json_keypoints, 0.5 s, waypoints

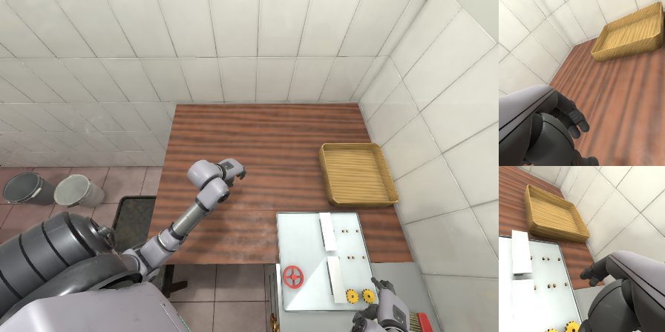R 390 -290 218, 0 0 -100, 100 0 0, 96, tips 15 -12 123, 26 106 124, 5 106 125, -11 40 66, -27 37 59. L 390 291 218, 0 0 -100, -100 0 0, 33, tips 15 -23 124, 23 -71 126, 5 -71 126, -11 -40 66, -27 -37 59. Base. Head 43 63. Camera 206 43 939, 33 31 -89, 68 -73 0
{"right": {"points": [390.0, -290.2, 337.7, 332.2, -290.1, 217.7, 448.2, -290.3, 217.8], "thumb": [15.5, -12.1, 122.8], "index": [26.0, 106.0, 124.2], "middle": [5.0, 106.4, 125.0], "ring": [-11.3, 40.3, 65.9], "little": [-27.0, 37.3, 59.4]}, "left": {"points": [390.1, 291.3, 337.7, 363.2, 291.1, 217.7, 416.3, 291.2, 217.6], "thumb": [15.0, -22.7, 124.3], "index": [22.6, -70.9, 125.7], "middle": [5.0, -70.9, 125.5], "ring": [-11.3, -40.3, 65.8], "little": [-27.0, -37.2, 59.0]}, "base": [0.0, 0.0, 0.000], "head": [0.753, 1.099]}

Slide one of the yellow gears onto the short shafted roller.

{"right": {"points": [409.0, -294.2, 284.7, 368.2, -330.2, 167.9, 462.2, -328.2, 172.3], "thumb": [15.0, 6.6, 124.4], "index": [24.7, 92.5, 125.4], "middle": [5.0, 92.6, 125.5], "ring": [-11.4, 40.3, 66.0], "little": [-27.2, 38.1, 58.9]}, "left": {"points": [389.7, 291.3, 337.5, 363.3, 291.1, 217.5, 415.5, 291.2, 217.4], "thumb": [15.5, -21.8, 124.3], "index": [23.1, -71.4, 125.7], "middle": [5.0, -71.2, 125.0], "ring": [-11.6, -40.9, 65.1], "little": [-27.4, -37.6, 58.6]}}
